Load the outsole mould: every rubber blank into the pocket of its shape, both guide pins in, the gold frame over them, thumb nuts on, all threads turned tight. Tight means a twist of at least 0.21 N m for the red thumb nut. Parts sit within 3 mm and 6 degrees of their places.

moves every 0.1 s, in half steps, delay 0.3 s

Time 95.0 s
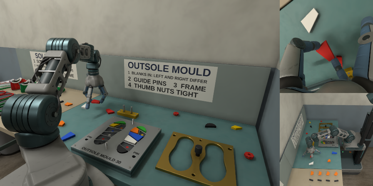C519 R434592485500600501599500487048t500466657i609500650m500532657r390500649e427514415

R552500408499424498500i495500502m500490497r502500501
R550500409497424499500i495500502r501500500
R552500408497424499500t500505498m500491497
R550502409497422499500m500492497r502500501
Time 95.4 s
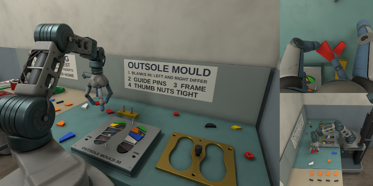C519 R445588466500600501591500540048t500466657i602500653m500533657r394500652e429503400

R550500409497422499500t500504499i501500500m500493498r503500502
R553500410497424499500t500505499m500492497
R552500408498424501500t500506498i501500500m500490496
R550500409498424501500i499500501
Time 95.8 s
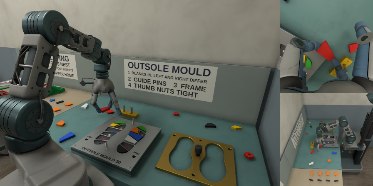C519 R455588447500600501555499584048t500466657i598500655m500533657r396500653e430495387

R551500410499424498500i498500501
R553500410499424498500t500507498m500489496r499500499
R552500408497424499500m500488496
R552502408497424499500r500500499
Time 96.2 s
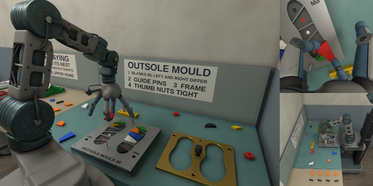C519 R466588427499600501501499600048t500466657i599500655m500533657r399500655e430490375

R551504410497424499500r502500501e500500476
R551508410497426499500r504500502e504502480
R546520417499432498500
R541534435499444498500
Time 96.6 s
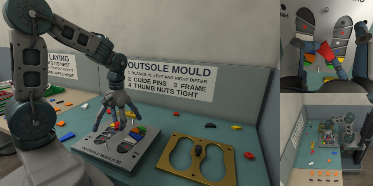C519 R477589408500600501447499585048t500466657i598500656m500532657r398500654e429488368

R524538462497466499500
R509532485
R501518497
R500506500500500500500
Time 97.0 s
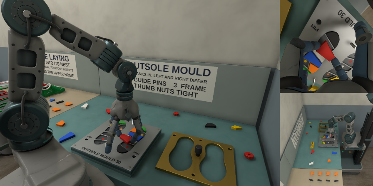C519 R486594392500600501415499553048t500466657i598500656m500532657r401500656e432488365

hold
hold
R502502499
R502504499t500505498m500491497r501500500
